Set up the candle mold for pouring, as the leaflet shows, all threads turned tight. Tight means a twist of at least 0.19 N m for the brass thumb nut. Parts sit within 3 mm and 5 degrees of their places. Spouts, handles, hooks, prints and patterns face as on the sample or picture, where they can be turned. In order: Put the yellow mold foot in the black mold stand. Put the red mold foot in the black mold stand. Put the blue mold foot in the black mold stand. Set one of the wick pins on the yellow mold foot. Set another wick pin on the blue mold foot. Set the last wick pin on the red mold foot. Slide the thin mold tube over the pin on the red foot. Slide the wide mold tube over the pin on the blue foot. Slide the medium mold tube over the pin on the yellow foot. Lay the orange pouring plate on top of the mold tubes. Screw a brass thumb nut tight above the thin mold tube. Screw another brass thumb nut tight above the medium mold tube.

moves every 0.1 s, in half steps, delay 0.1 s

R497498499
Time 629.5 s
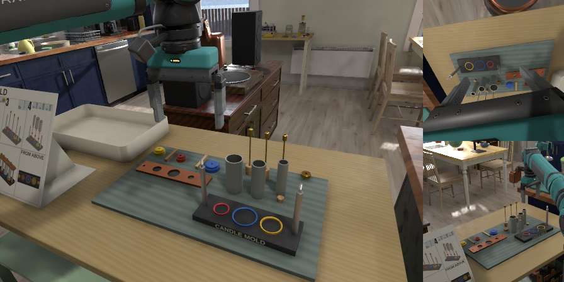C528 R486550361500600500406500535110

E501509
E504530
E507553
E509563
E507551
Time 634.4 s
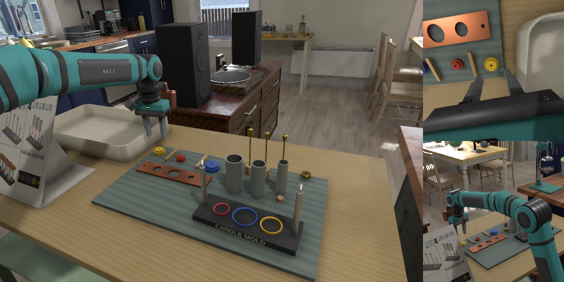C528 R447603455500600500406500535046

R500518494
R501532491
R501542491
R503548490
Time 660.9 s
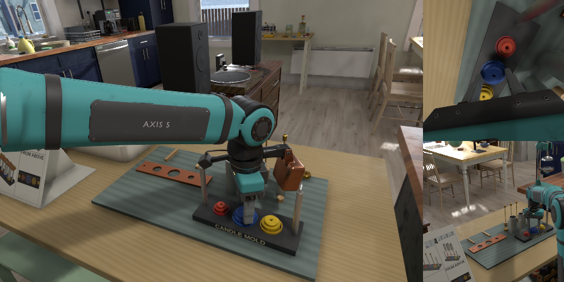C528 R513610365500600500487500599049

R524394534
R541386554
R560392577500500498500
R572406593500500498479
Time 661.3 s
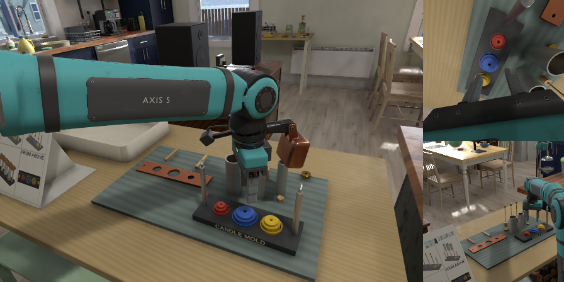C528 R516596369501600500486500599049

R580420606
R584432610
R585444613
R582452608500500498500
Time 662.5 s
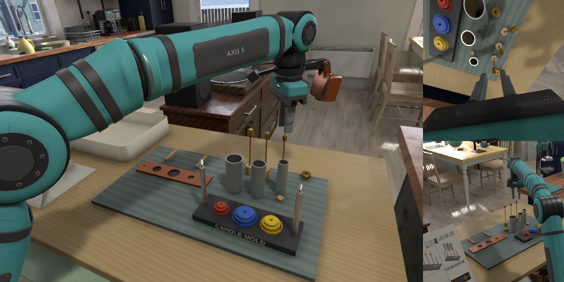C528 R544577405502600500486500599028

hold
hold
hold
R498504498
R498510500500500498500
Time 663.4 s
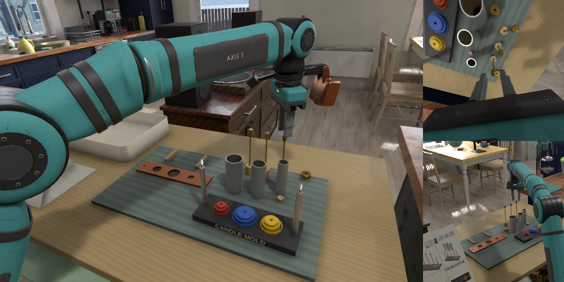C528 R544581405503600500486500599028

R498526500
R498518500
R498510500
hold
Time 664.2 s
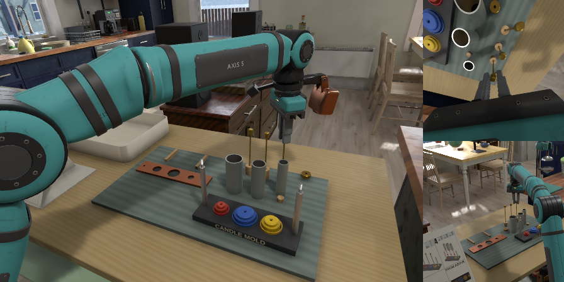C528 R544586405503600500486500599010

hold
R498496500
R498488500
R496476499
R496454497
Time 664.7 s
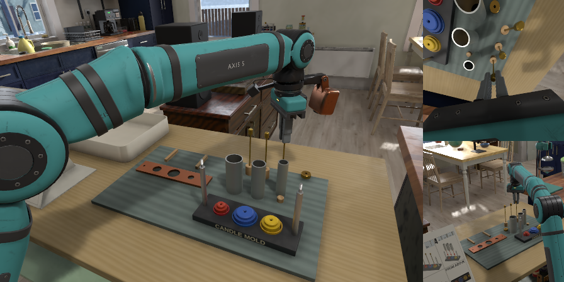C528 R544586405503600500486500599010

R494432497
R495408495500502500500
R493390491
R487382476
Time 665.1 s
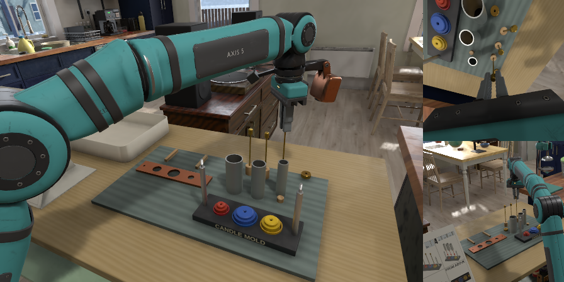C528 R544576405503600500487500599010

R480384455498502502500
R469404427
R462432402498502502500
R454468383500502502500
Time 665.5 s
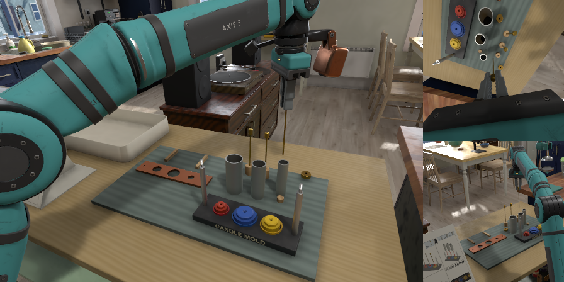C528 R541559398502600499488501599010

R451500375500504502500
R449524373
R450540373498502502500
R454550382498502502500
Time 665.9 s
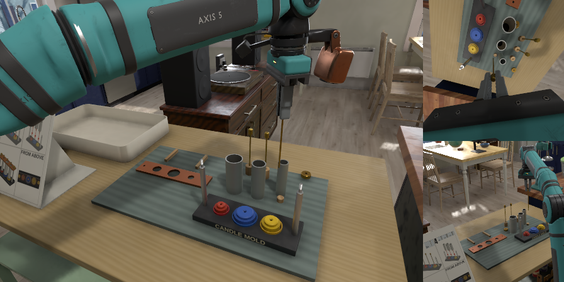C528 R534559379501600500489501599010

R459556395498502502500
R466558420498502502500
R476556441
R483546466
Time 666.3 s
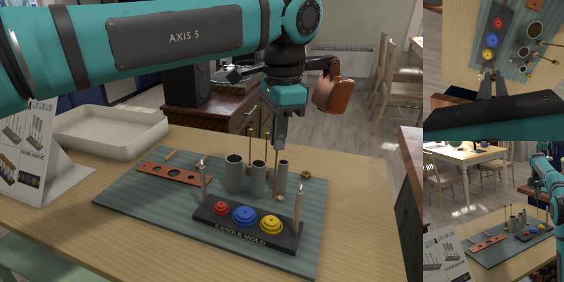C528 R528568364500600499490501600010

R492532481
R495518491
R496508496
hold
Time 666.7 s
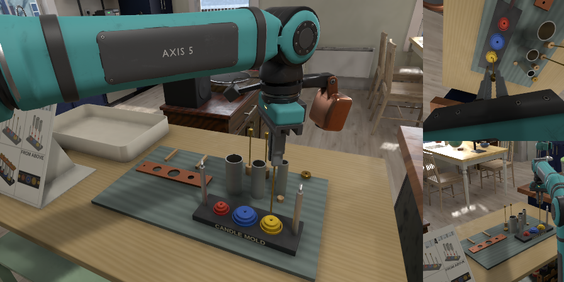C528 R527573361499600498490502600010

hold
hold
R499500494
R497506490
R497514488
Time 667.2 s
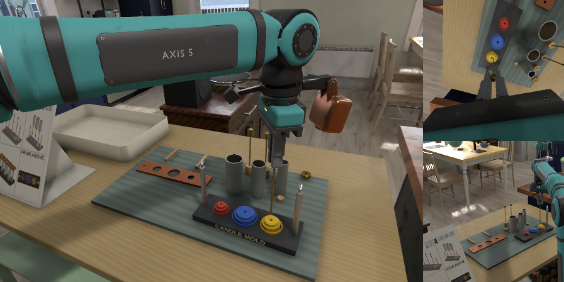C528 R527574360499600498490502600010

R497522492
R498524498498500502500
R500524502496500502500
R501518506494500503500
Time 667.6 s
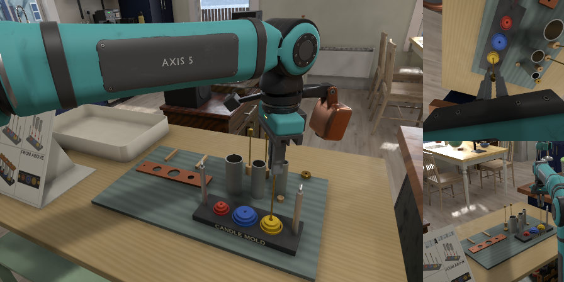C528 R527578359499600498491502600010

R503514508494500503500
R501512506494500503500
R500510502
R498506500
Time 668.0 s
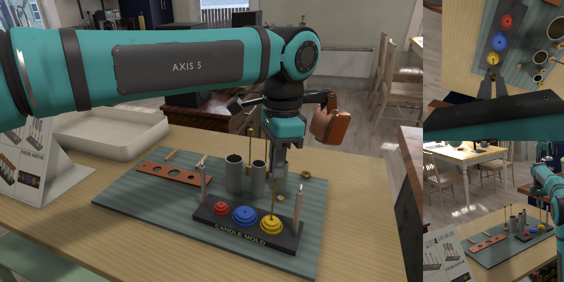C528 R528581360497600494490506599010

hold
hold
R498500500500500500524
hold
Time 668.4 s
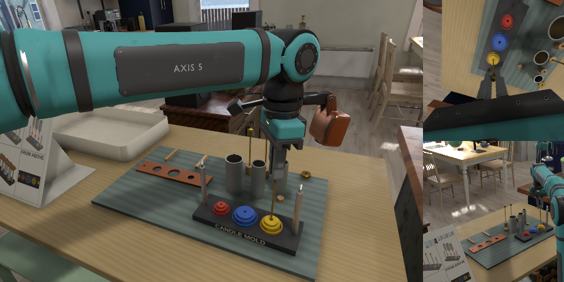C528 R528581360497600494490506599014

hold
hold
R498494498
R498486498
R498474500
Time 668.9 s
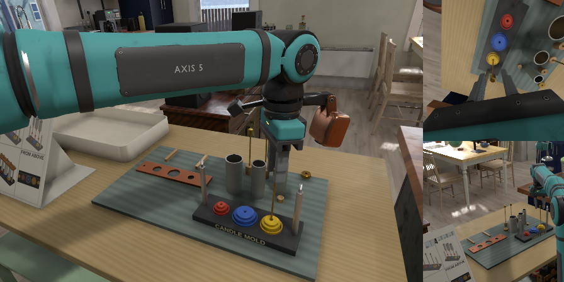C528 R528581360497600494490506599034

R498456504
R498440516502500498500
R502438546
R506448579504500498500
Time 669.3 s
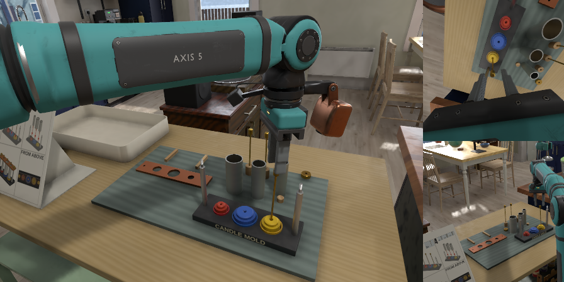C528 R528575362497600494490506599034

R509470613504500498500
R513486634506500497494
R512498642506500497500
R512506644506500497500
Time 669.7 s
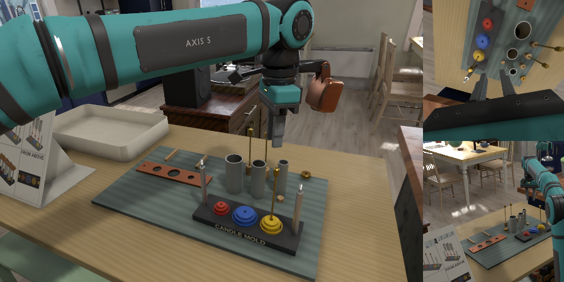C528 R530570378499600496491504599028

R511514640506500497500
R510518630506500497500
R508522609
R506522587504500496500
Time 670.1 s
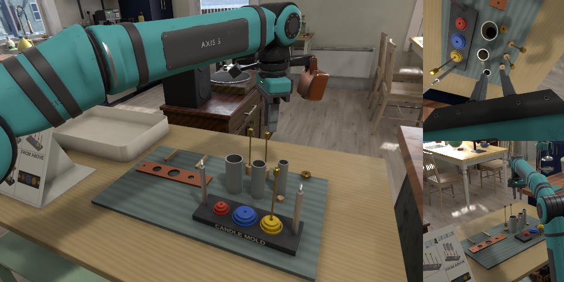C528 R532573400500600499490501600028

R504522559
R501518534
R500512516
R499508506502500500500
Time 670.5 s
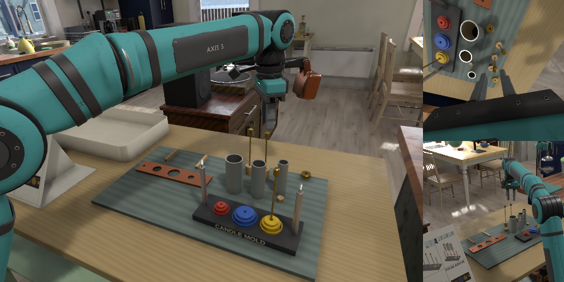C528 R533577410502600500490500600028

hold
hold
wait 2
R496502500
R496510500500500498500
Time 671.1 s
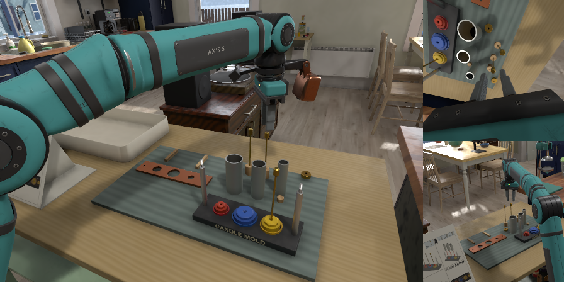C528 R533578410501600501490499600028

R496520500
R496528500
R496530498
R498532500
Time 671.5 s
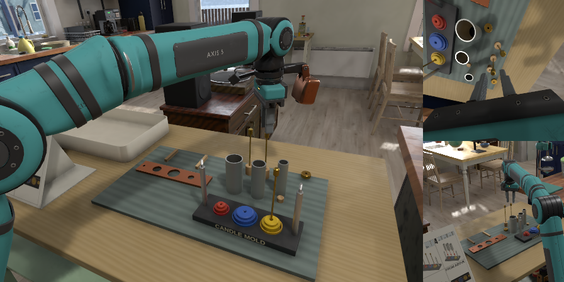C528 R533580410502600501490499600028

R498526498
R498518500
R498510500
hold
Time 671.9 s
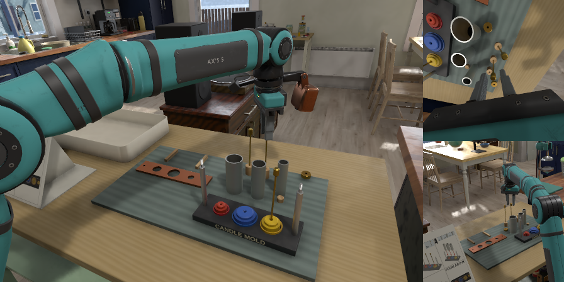C528 R533585410502600501490499600028

hold
R498498498500500500472
hold
hold
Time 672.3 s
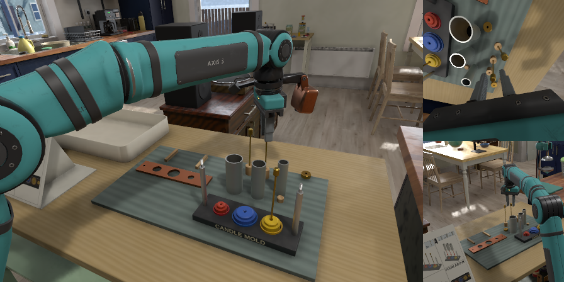C528 R533586411502600501490499600017

hold
R496496498
R496488498
R496476498
R496452498
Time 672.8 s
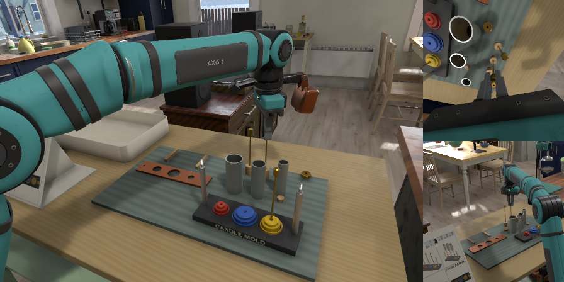C528 R533586410502600501490499600010

R496432498
R493408493
R489392485
R479382464
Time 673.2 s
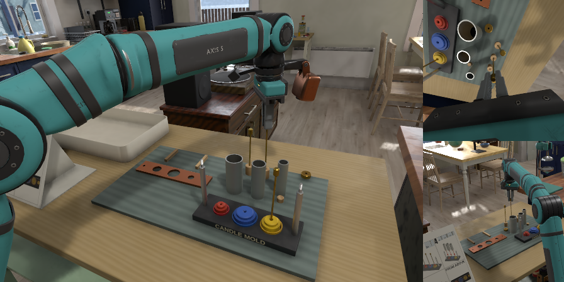C528 R533576410502600501490499600010

R471386443498500502500
R458404416
R450426395
R441452380498500502500
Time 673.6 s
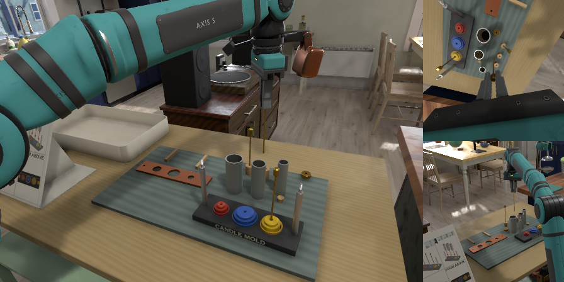C528 R529559401501600500491500600010

R438476374498500502500
R438504373
R441528378498500502500
R448554395498500502500
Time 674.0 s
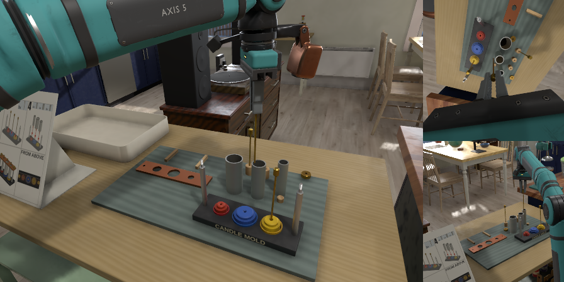C528 R520556382500600500490500600010

R458572416498500502500
R471578443
R481574464
R490556483498500500500
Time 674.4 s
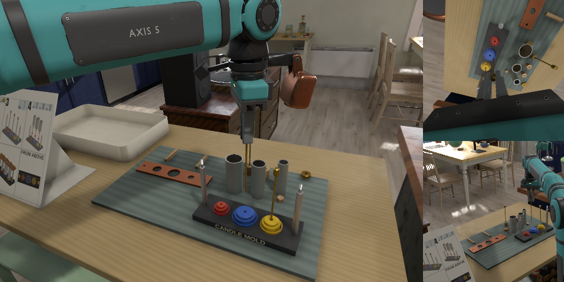C528 R514567369499600499491501600010

R495536491
R496518496
R498508498
hold
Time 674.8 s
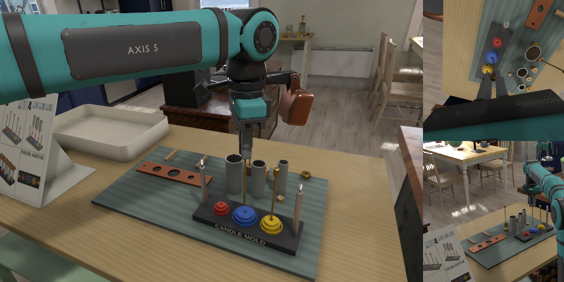C528 R513573368499600498491502600010

hold
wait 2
R497500494
R497506488
R497514488
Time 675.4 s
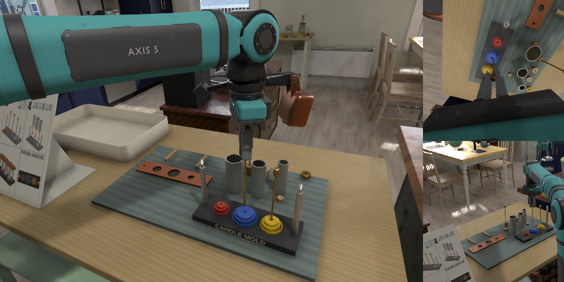C528 R513574368499600498491502600010

R499522490
R498524496500500502500
R500524500498500502500
R501520506494500503500
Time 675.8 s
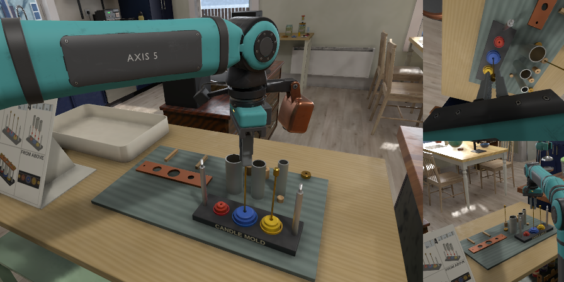C528 R513577366499600498491502600010

R503516508492500503500
R501512508
R500510504
hold
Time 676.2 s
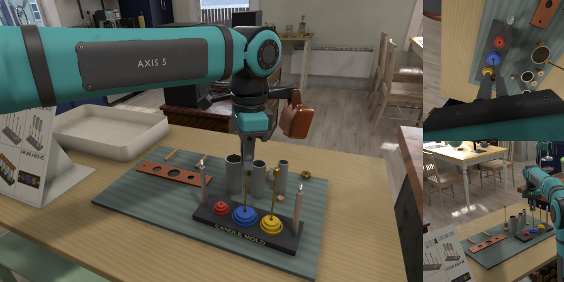C528 R514580367497600494490505599010

hold
R498500500
hold
hold
R498500498500500500524
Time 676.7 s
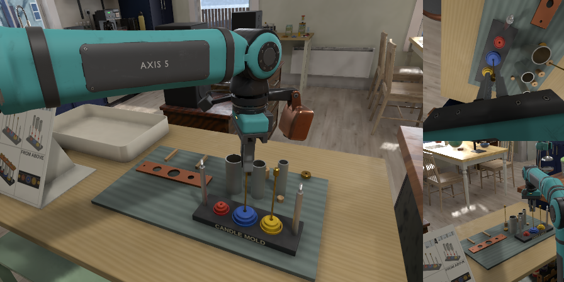C528 R514581368497600494490506599010

hold
hold
hold
R496492500
R496482500
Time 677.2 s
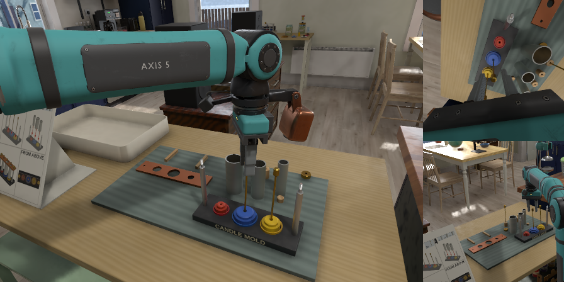C528 R514582367497600494490506599034

R498464502
R499444508
R503438528502500500500
R510442563
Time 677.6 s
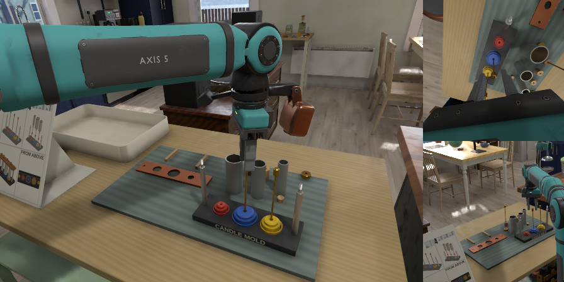C528 R514578368497600494490506599034

R515460596502500498500
R520478623502500498500
R523494637504500498494
R523502641504500498500
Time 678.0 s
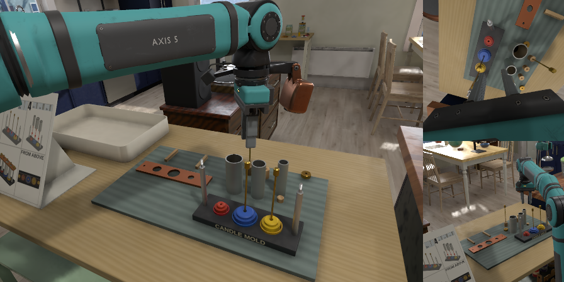C528 R516570380497600495490505599034

R523510639504500498500
R521516633
R519520618504500498500
R514524600
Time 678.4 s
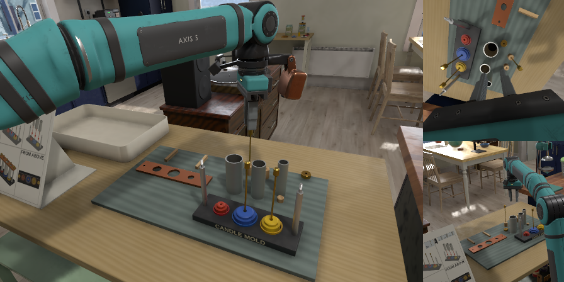C528 R520572402498600496490504599028

R511524571
R506520545
R502514524
R499508510
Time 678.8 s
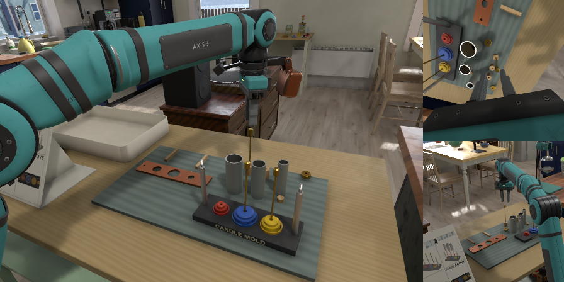C528 R523576415498600497490503599028

hold
hold
hold
hold
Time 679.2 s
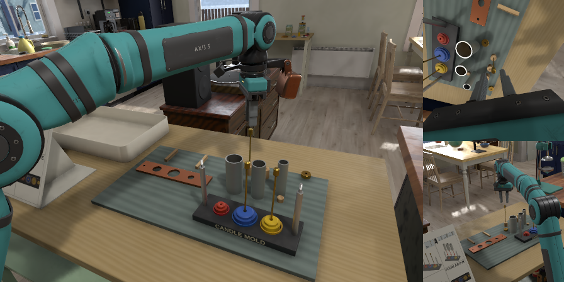C528 R523577417498600498490502600028

R498504500
R498512500500500498500
R498522500
R496530500
R496532498
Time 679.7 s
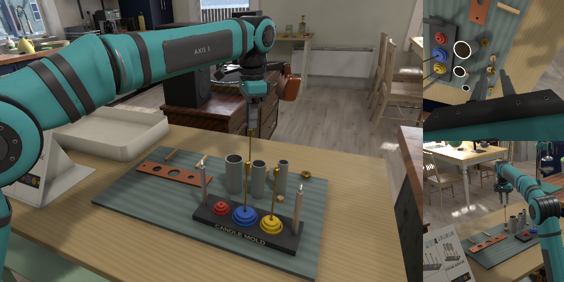C528 R523580417499600498490502600028

R496532498
R498526498
R498520498
hold
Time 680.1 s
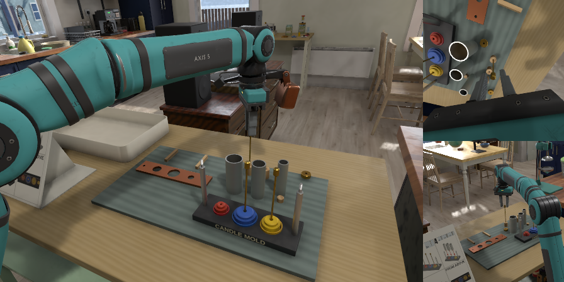C528 R523585417499600498490502600028

hold
hold
R496498498500500500472
hold
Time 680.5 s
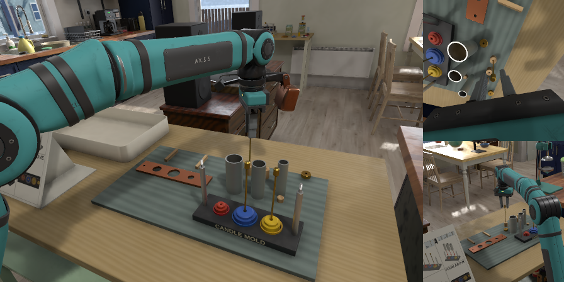C528 R523586417499600498490502600028

hold
R498498500
R498496500
R498488500
R498474500
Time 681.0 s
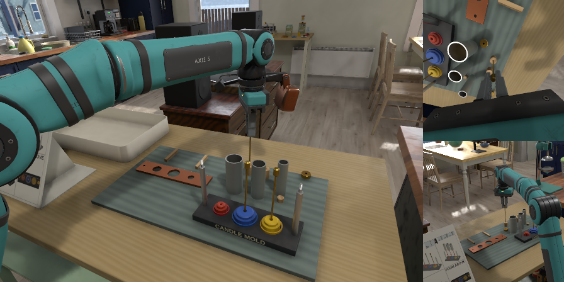C528 R523586417499600498490502600010

R498452500
R496430498
R495408493
R489390485500502500500
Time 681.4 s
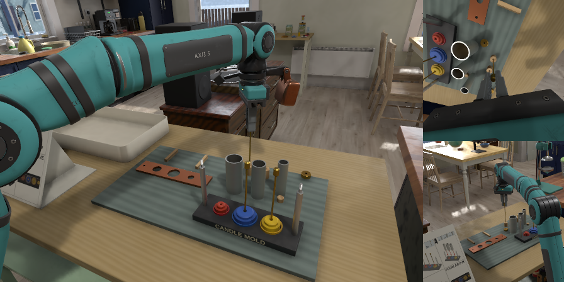C528 R523581417499600497490502600010

R477384464
R465386442
R451404415500502500500
R441426396
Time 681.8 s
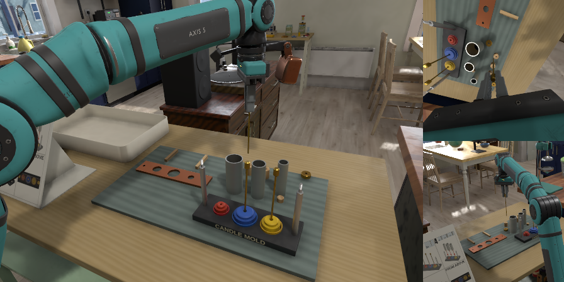C528 R521565413499600497491502600010

R432456384500502500500
R428480378500502500500
R428504376
R431526380500502500500
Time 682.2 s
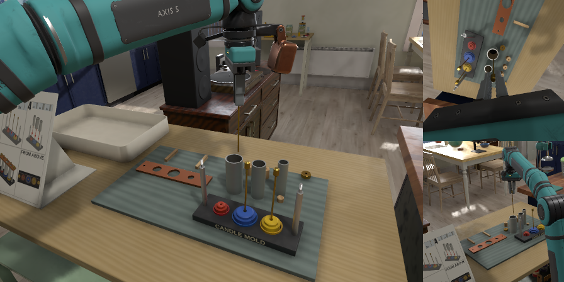C528 R511556396499600498492502600010

R440552397
R452570416500502500500
R466578443
R478574464
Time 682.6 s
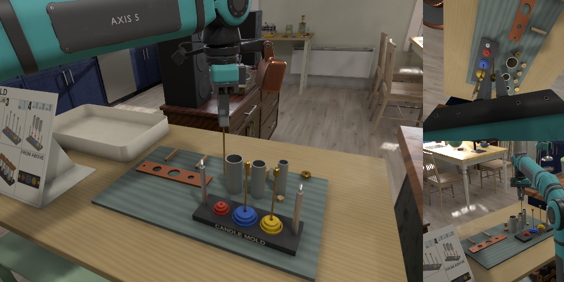C528 R502562379499600498493502600010

R489558481
R495538492
R496520496
R498508498
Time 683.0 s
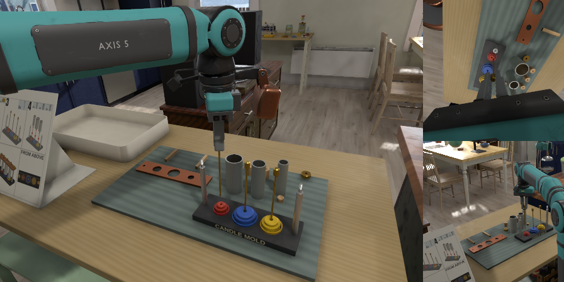C528 R499573375499600498493502600010

hold
hold
hold
R496502494
R497508490500502498500
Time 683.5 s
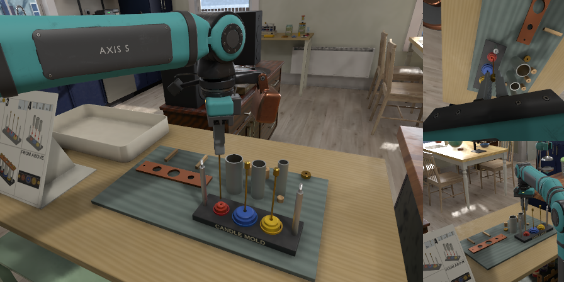C528 R500574375499600498494502600010

R497516488
R497522492
R498524498498500500500
R500522502496500502500
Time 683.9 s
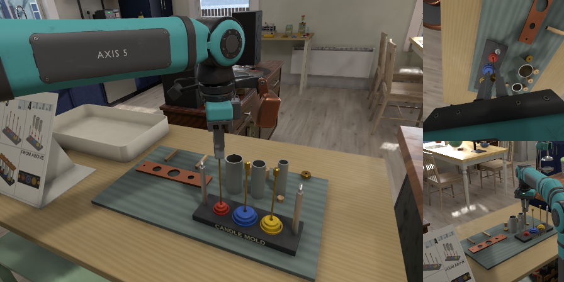C528 R499576374499600498494502600010

R502520506494500504500
R504516506492500504500
R502512506
R500510502
